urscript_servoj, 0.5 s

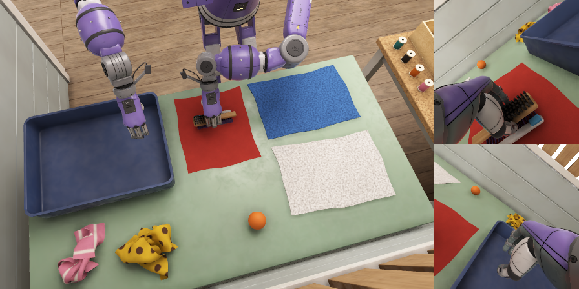R joints 41 107 -28 110 88 -35 20, 459 -447 163, 0 0 -100, 100 1 0, 29, tips 15 24 124, 21 69 125, 4 69 125, -13 70 122. L joints 96 -14 -94 86 32 -96 97, 420 -216 46, 0 0 -100, -100 3 0, 34, tips 16 -20 124, 22 -69 126, 4 -70 125, -13 -65 121. Torso joints 403. Base. Camera 915 -310 1040, -36 9 -93, 23 97 1
servoj([0.7186, 1.8617, -0.4859, 1.9265, 1.5362, -0.6141, 0.3574]) # right
rq_move(177) # right
set_thumb([0.015, 0.024, 0.124]) # right
set_index([0.021, 0.069, 0.125]) # right
set_middle([0.004, 0.069, 0.125]) # right
set_ring([-0.013, 0.070, 0.122]) # right
servoj([1.6758, -0.2402, -1.6402, 1.5075, 0.5519, -1.6705, 1.6995]) # left
rq_move(164) # left
set_thumb([0.016, -0.020, 0.124]) # left
set_index([0.022, -0.069, 0.126]) # left
set_middle([0.004, -0.070, 0.125]) # left
set_ring([-0.013, -0.065, 0.121]) # left
set_torso([0.403])
set_base([0.000, 0.000, 0.0000])

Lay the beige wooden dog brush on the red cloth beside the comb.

servoj([0.7160, 1.8593, -0.4857, 1.9258, 1.5335, -0.6138, 0.3585]) # right
set_middle([0.004, 0.069, 0.126]) # right
servoj([1.6011, -0.2361, -1.6264, 1.4793, 0.4720, -1.6576, 1.6632]) # left
rq_move(203) # left
set_thumb([0.018, -0.047, 0.116]) # left
set_index([0.021, -0.053, 0.120]) # left
set_middle([0.005, -0.061, 0.122]) # left
set_ring([-0.012, -0.063, 0.121]) # left
